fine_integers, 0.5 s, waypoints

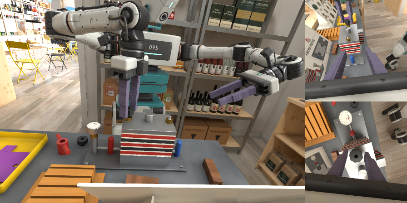R 526 -165 1043, 0 1 -100, -80 60 1, 48. L 542 140 1095, -15 -85 -50, -98 18 0, 56. Base. Camera 955 -232 1265, -87 29 -39, 26 96 12
52615,-16541,104283,14004,-28121,-93,4760,54162,13954,109473,14132,-16965,8218,5565,0,0,0

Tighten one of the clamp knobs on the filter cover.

52577,-16553,104328,26710,-16571,-75,4760,54150,13960,109487,14130,-16963,8217,5565,-1,-1,1
